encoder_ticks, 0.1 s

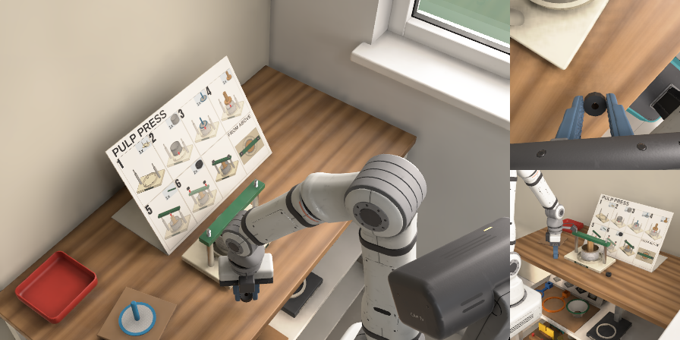R joints -4 5 139 0 36 -127, 379 23 846, -1 -1 -100, -75 -66 1, 27. Torso joints 382. Base. Camera -70 598 2061, 40 -54 -74, -80 -60 1
1999,2105,3630,2042,2462,608,27,382,0,0,2048

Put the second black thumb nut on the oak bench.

2000,2140,3644,2042,2413,623,18,382,0,0,2048
